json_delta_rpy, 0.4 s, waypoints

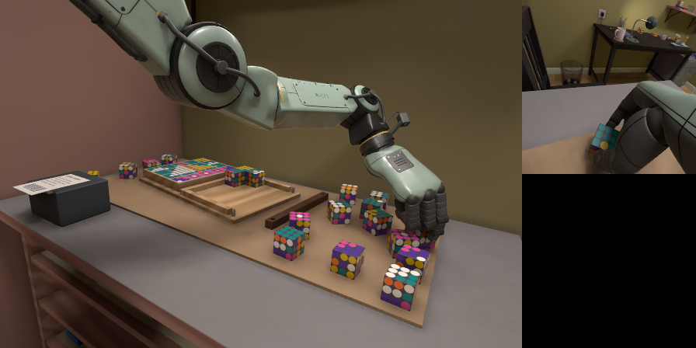R 534 -545 44, 18 -29 -94, -86 -52 -1, 21, tips 19 27 149, 20 82 150, 8 52 87, -13 49 77. Base. Camera -70 -377 296, 93 23 -28, 25 -97 4

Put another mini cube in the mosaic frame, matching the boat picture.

{"arm": {"position": {"x": 0.1, "y": -0.2, "z": 11.9}, "grip": 0.05, "thumb": {"thumb_x": 1.0, "thumb_y": 14.0, "thumb_z": -3.0}, "index": {"index_x": 2.0, "index_y": -13.0, "index_z": -3.0}, "middle": {"middle_x": 0.0, "middle_y": 0.0, "middle_z": -6.4}, "ring": {"ring_x": 0.0, "ring_y": 0.0, "ring_z": -5.1}}}
